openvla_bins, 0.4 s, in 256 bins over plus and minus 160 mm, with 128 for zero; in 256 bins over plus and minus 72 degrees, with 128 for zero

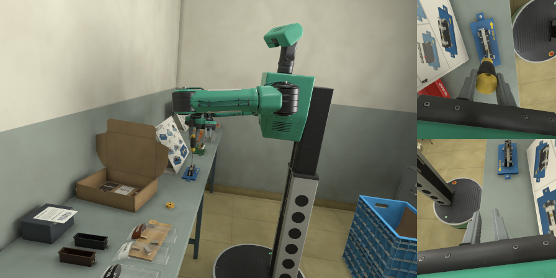R -4 -18 1773, -1 84 -54, -99 -7 -8, 19. L -85 -6 1449, -10 95 28, 86 23 -45, 31. Base. Camera 623, 9 -96 -27

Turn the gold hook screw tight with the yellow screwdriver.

128 128 128 128 128 128 44 128 127 130 119 214 153 50 128 128 128
